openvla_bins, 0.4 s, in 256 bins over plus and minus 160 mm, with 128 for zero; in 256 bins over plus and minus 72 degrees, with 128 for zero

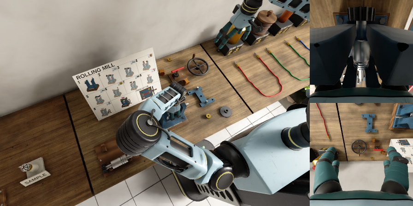R 333 -284 708, -3 41 91, -90 38 -20, 112, tips 19 -66 131, 19 66 131, -19 66 131, -19 -66 131. L 80 44 859, -4 41 91, -44 -83 35, 55, tips 19 36 131, 19 -36 131, -19 -36 131, -19 36 130. Base. Camera 915, 4 -40 -91

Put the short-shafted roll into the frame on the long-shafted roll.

128 128 128 128 128 128 255 128 128 128 128 128 128 128 128 128 128 128 128 130 103 71 128 128 128 129 128 128 128 128 128 128 128 128 128 128 128 128 128 128 128
